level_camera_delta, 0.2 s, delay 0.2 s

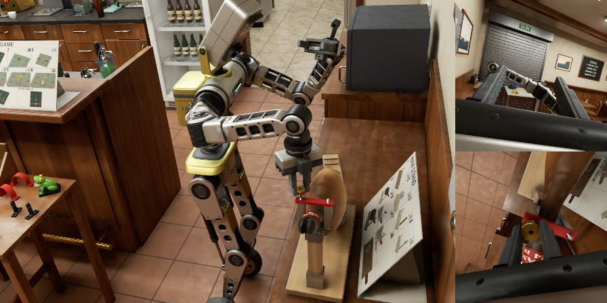R 112 734 967, 1 100 2, 95 -2 31, 25. L 214 502 1409, -50 -40 -77, -84 -1 55, 70. Base. Camera 1122, -6 53 85, 99 11 0

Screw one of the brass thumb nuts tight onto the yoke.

R501513501499499501475 L500500500 B500500500
